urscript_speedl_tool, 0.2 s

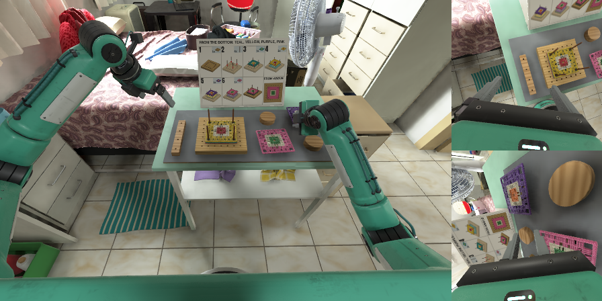R 270 453 546, -4 68 73, 3 74 -68, 32. L -224 337 511, 18 90 39, 91 -1 -41, 108. Base. Camera 558, 0 76 65, 100 0 0

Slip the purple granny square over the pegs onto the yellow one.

speedl(in_tool([0.202, -0.035, 0.064, -0.08, 0.00, 0.01]), a=5) # right
rq_move(181) # right
speedl(in_tool([0.000, 0.000, 0.000, 0.00, 0.00, 0.00]), a=5) # left
rq_move(6) # left
set_base([0.000, 0.000, 0.00])
